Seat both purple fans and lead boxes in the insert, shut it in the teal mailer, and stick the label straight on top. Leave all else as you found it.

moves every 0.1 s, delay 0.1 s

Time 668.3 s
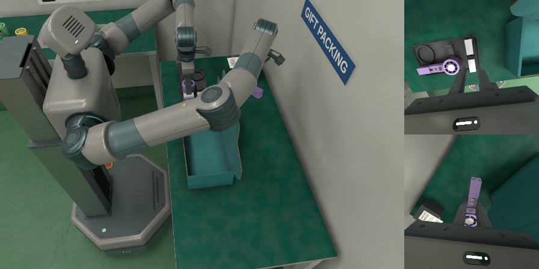C553 R542700460491599511423500436024e508641375 L484724477500600500512500401032e471661561

R495497577503530500500
R495496577504530501500
R495496578504530501500
R495497573504528502500
R496498551503520501500
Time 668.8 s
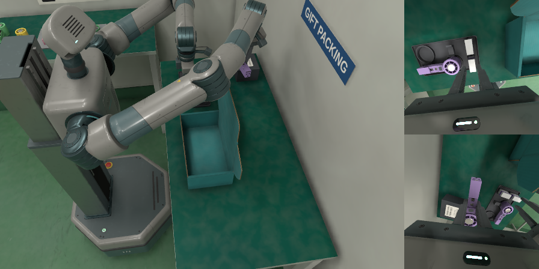C553 R540699493495598518403500474024e503642403 L484724477500600500512500401032e471661561

R498498526
hold
hold
hold
hold
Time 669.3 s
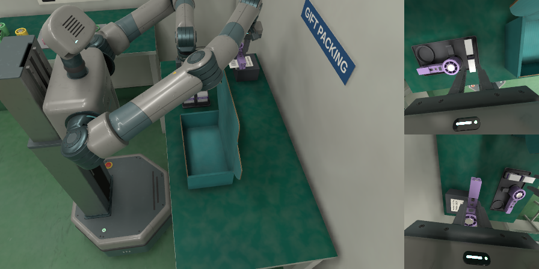C553 R540699502497598520401499488024e499644416 L484724477500600500512500401032e471661560

hold
hold
hold
hold
R498499498 B497501500
R498499498 B487504499
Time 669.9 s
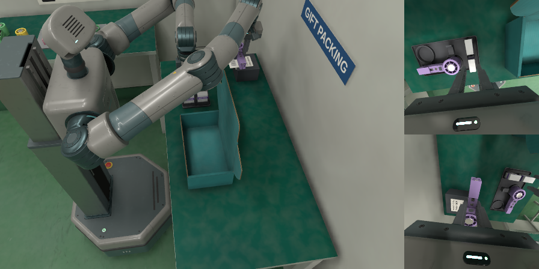C553 R540699503497598520401499487024e499644416 L484724477500600500512500401032e471661560

B472509499
B458514498
B449517498
B444519497
B443519497
